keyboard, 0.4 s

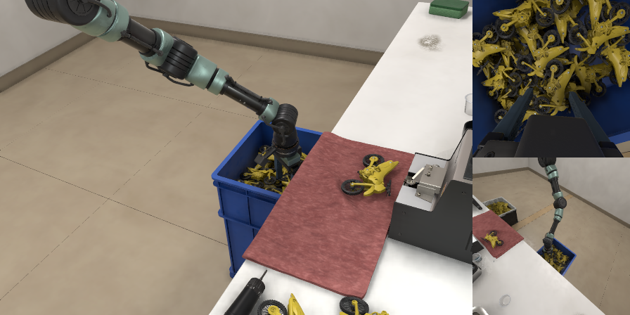R 63 865 958, 1 99 14, 49 12 -87, 67. Camera 1314, -6 62 78, 100 9 0

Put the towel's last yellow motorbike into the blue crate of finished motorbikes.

> d1 r91 s2 q1
